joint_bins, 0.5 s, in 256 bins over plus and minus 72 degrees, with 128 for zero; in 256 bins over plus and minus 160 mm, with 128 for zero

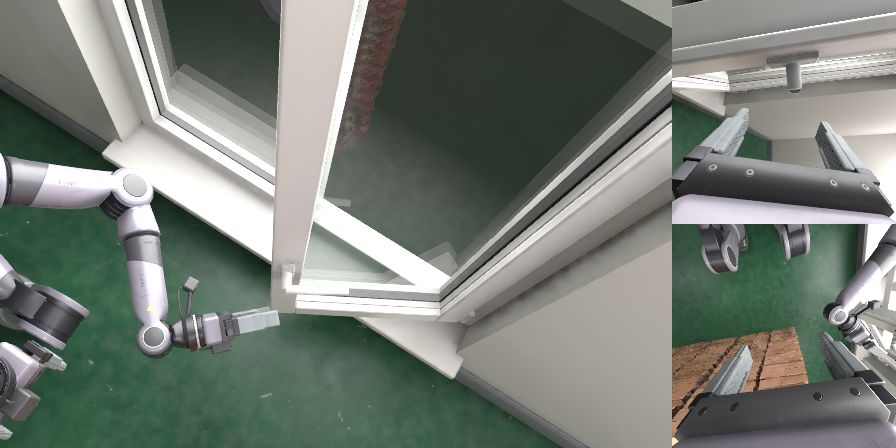R joints 133 -11 -102 55 -44 99 -115, 396 75 846, 0 0 -100, 0 100 0, 94. L joints 41 39 -59 94 -32 -90 -16, 577 385 590, 69 72 -7, 27 -16 95, 94. Torso joints 20. Camera 707 181 1711, -10 36 -93, 85 52 11

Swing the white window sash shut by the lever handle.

128 128 128 128 128 128 128 255 148 93 134 60 111 118 156 255 128
